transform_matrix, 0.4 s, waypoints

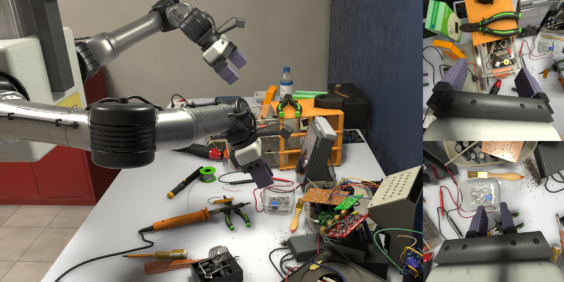R 610 -69 860, 41 1 -91, 2 -100 0, 27. L 527 231 1054, 63 6 -77, -17 -96 -21, 94. Base. Camera 636 -921 1322, -16 91 -39, 99 14 -7
right matrix: 0.912 0.021 0.409 0.610 0.019 -1.000 0.008 -0.069 0.409 0.000 -0.912 0.860; gripper: 0.027
left matrix: 0.755 -0.167 0.634 0.527 -0.261 -0.964 0.056 0.231 0.601 -0.208 -0.772 1.054; gripper: 0.094
base: 0.000 0.000 0.000

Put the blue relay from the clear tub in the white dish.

right matrix: 0.892 -0.012 0.452 0.640 -0.010 -1.000 -0.008 -0.054 0.452 0.003 -0.892 0.806
left matrix: 0.755 -0.167 0.634 0.527 -0.261 -0.964 0.056 0.231 0.602 -0.207 -0.771 1.054
